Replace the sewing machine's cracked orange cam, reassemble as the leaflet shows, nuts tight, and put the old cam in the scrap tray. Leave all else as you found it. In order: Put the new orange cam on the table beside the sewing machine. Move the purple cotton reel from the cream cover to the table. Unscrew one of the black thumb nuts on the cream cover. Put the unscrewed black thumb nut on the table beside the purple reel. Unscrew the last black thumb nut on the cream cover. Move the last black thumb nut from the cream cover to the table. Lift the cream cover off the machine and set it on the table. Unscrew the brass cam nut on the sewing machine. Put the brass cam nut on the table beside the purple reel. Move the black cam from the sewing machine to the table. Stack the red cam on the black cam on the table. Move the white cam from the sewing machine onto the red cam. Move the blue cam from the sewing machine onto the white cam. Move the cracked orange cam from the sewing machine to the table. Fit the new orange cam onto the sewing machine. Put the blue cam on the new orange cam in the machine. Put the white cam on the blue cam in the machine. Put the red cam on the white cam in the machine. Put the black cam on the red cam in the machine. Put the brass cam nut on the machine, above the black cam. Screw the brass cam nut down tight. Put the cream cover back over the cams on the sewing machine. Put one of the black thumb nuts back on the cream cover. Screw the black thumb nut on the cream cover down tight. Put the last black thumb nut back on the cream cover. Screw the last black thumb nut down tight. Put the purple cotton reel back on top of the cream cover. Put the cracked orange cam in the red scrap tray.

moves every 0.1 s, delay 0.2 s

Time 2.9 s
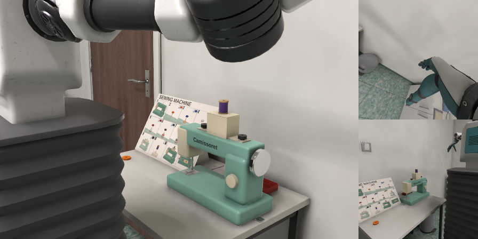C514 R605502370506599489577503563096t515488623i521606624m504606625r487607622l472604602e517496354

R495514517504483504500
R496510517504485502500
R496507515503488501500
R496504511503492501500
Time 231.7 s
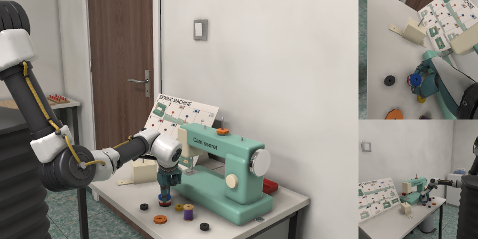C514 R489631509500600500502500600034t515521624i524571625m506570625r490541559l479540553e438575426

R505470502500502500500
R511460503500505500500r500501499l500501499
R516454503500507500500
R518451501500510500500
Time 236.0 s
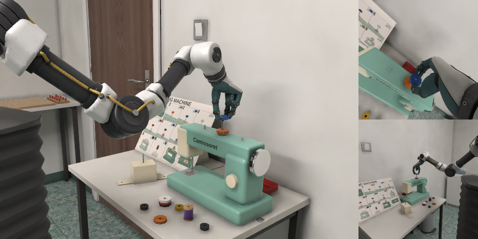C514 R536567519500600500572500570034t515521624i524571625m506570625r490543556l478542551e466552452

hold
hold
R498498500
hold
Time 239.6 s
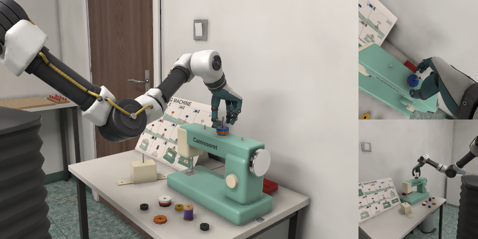C514 R536569518500600500572500570058t515510624i524583626m507584626r490540566l479539559e465553452

R488479498500499500500
R475485496500498500500
R463495493500495500500
R455507491500492500500
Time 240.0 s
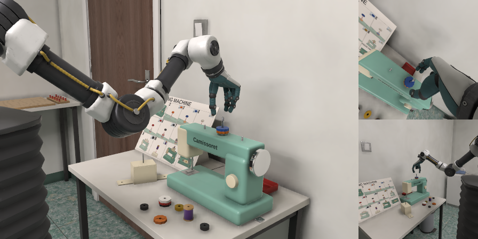C514 R531560518500600500571500571058t515510624i524583626m507584626r490540566l479539559e466552451

R454522490499490501500
R459534490500488501500
R466542492500486501500
R473546492500485500500
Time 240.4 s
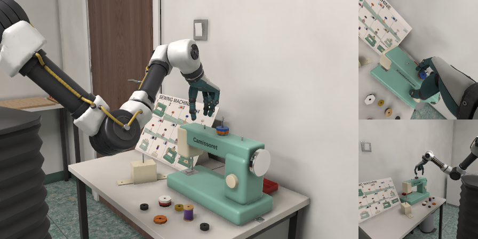C514 R514569514500600500561500580058t515510624i524583626m507584626r490540566l479539559e460561439

R477550493500483500500
R480551494500482500500
R481551495500482501500
R482552496501483501500
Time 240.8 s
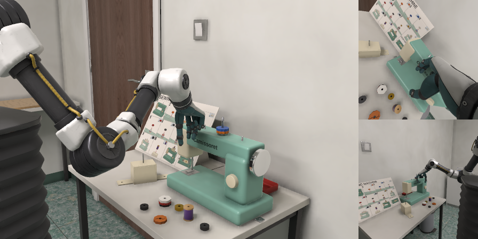C514 R504589511501600499540500592058t515510624i524583626m507584626r490540566l479539559e453567427

R482551497501483500500
R481551497500484500500
R480547499500486500500
R479544499500488500500
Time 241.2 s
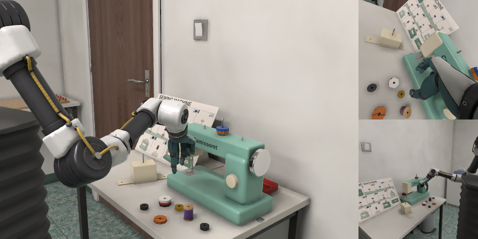C514 R497611509500600500517500599058t515510624i524583626m507584626r490540566l479539559e446571423

R481535500501491499500
R485523500501494500500
R491511500500497500500
R496503500
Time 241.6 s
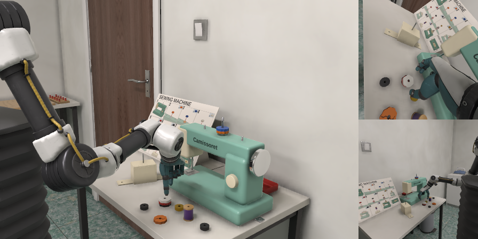C514 R489627509500600500502500600058t515510624i524583626m507584626r490540566l479539559e440574424

hold
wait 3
R500499501
hold
hold
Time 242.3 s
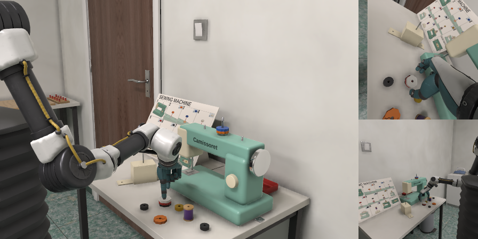C514 R489628509500600500502500600058t515510624i524583626m507584626r490540566l479539559e439574425

hold
R499502500
R499506500
R499511500
R500512500
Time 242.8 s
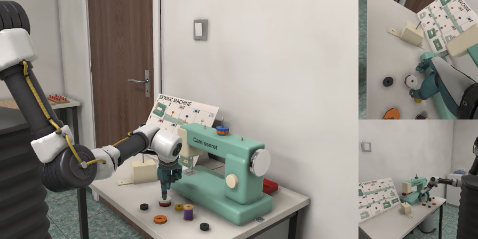C514 R489629509500600500502500600058t515510624i524583626m507584626r490540566l479539559e439575425

R500510500
R499506500
R499502500
hold
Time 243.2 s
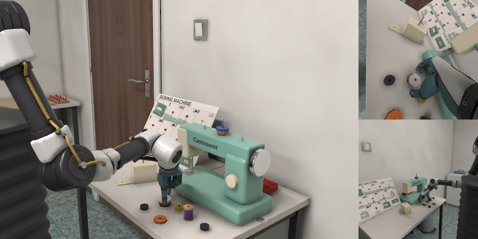C514 R489634509500600500502500600058t515510624i524583626m507584626r490540566l479539559e438575427

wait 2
Rt500505500i500495500m500495500
hold
Rm500495500
Rt500504500i500494500m500494500
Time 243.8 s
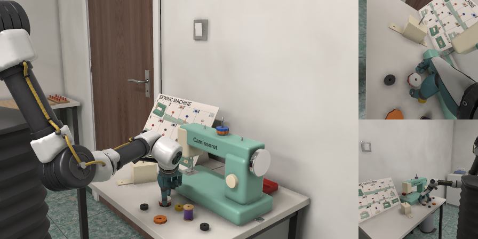C514 R489634509500600500502500600052t515513625i524580626m507580626r490540566l479539559e438575427

Rt500504500m500494500
Rt500504500i500494500m500494500
Rt500504500i500494500m500494500
Rt500504500i500494500m500494500
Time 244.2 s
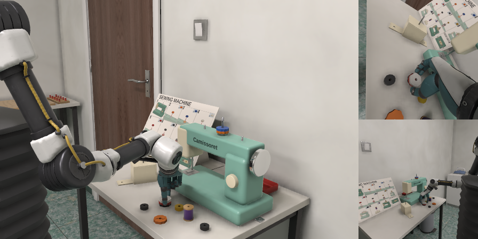C514 R489634509500600500502500600041t515518625i524574626m507573626r490540566l479539559e438575427

Rt500505500i500494500m500494500
Rt500503499i499498499m500498499
Rt501509498i499496498m500497498r500501499l500501499
Rt501514497i499494498m499495497r500500497l500500497
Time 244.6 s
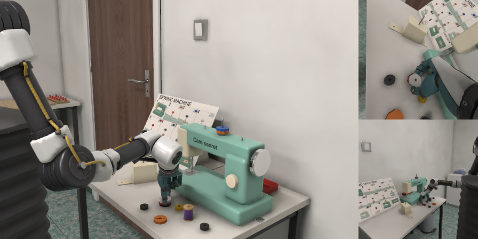C514 R489634509500600500502500600036t515518625i524570626m507569626r490540566l479539559e438575427

Rt501516497i499493499m499494498l501500497
Ri499492499r500500497l501500497
Rm500494498r500500497l501501497
Rm500493498r500500497
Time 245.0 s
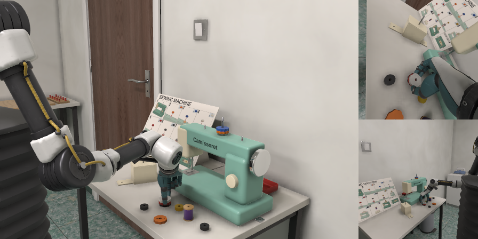C514 R489634509500600500502500600034t515520624i524570626m506569625r490540562l479539556e438575427

Rr500500497l500500498
R499498500r500500497l500500498
R499493500
R499486500
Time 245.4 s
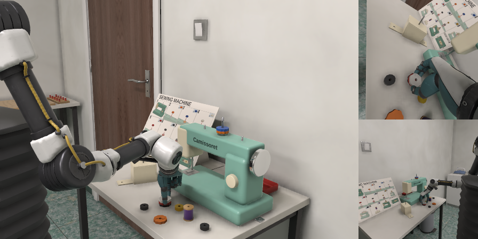C514 R489634509500600500502500600034t515520624i524570626m506569625r490540559l479540553e438575427

R502478500500501500500i499492498m500494498r500501498l500501499
R506472501500502500500
R512463501500504500500
R517456502500507500500r499501499l500501499
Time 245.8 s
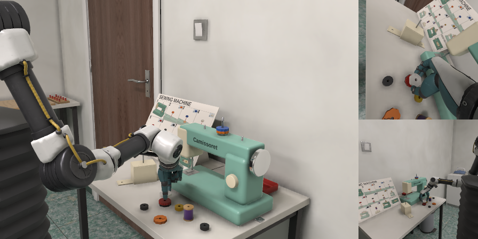C514 R490626509500600500504500600034t515520624i524570626m506569625r491541557l479541552e440574425

R519451503500510500500
R519448504500512501500
R518447504500513501500r500502499
R517448505500514500500
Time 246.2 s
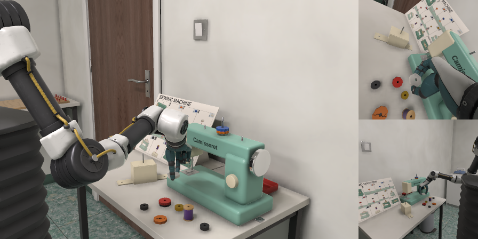C514 R499605510499600500519500598034t515520624i524570626m506569625r490541556l478542551e448570424

R517448505500516500500
R517448506500517501500
R520448507500517501500
R523451507500517500500
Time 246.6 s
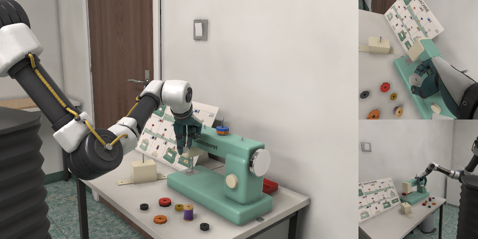C514 R506586512499600501538500592034t515520624i524570626m506569625r490543556l478542551e456565428

R528453508500516500500
R531457508500516500500
R536462508500515500500
R539468508500513500500
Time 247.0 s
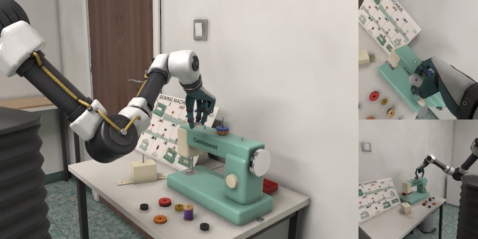C514 R518567516498600502559500581034t515520624i524570626m506569625r490543556l478542551e463559440

R539476507500510500500
R534486505500507499500
R521501502500504499500
R508512501500502499500
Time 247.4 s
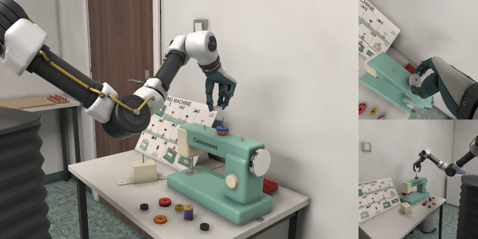C514 R534558519498600502571500570034t515520624i524570626m506569625r490543556l478542551e468549453

R501515500
R498512499
R498506499
hold
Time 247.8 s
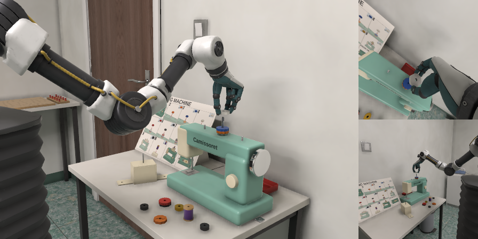C514 R536563519498600502572500569034t515520624i524570626m506569625r490543556l478542551e467550453

hold
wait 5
R498500499
R498501499
R498502499
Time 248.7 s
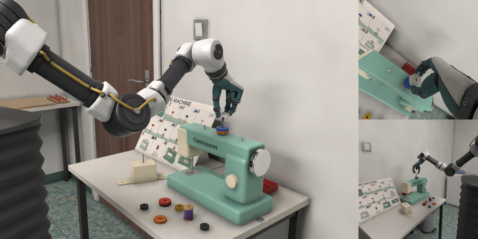C514 R536564519498600502572500569034t515520624i524570626m506569625r490543556l478542551e467551452

R499502499
hold
hold
hold
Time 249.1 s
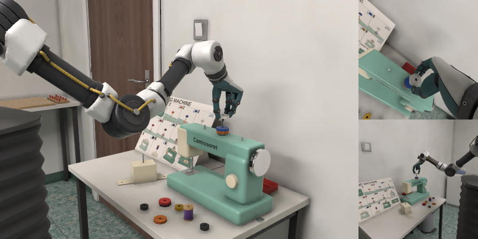C514 R536566519498600502572500569034t515520624i524570626m506569625r490543556l478542551e467551452

R498502500
R498505500t500514497
R498507500
R499505499
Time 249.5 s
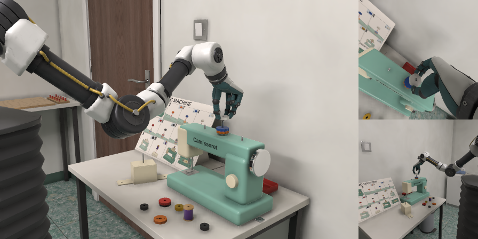C514 R536567519498600502572500569034t514520624i524570626m506569625r490543556l478542551e466552451

R499503499
hold
hold
R499501500
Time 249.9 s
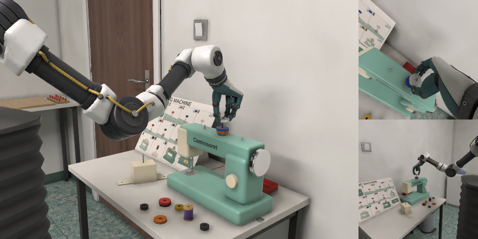C514 R536568519499600502572499569034t514520624i524569625m506569625r490543556l478542551e466552451

R499500500
hold
R498500500
hold
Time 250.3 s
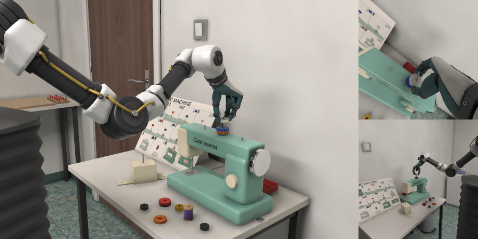C514 R536568519499600502572500569034t514520624i524569625m506568625r490543556l478542551e466552451

R497500500
R497500499
hold
R498500498t503515497m500495499
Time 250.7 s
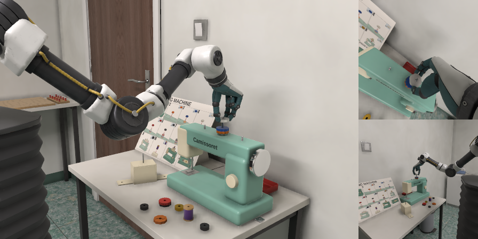C514 R536568519499600502572500569034t513520624i524569625m506569625r490543556l478542551e466552451

hold
R499500498
hold
R499500499
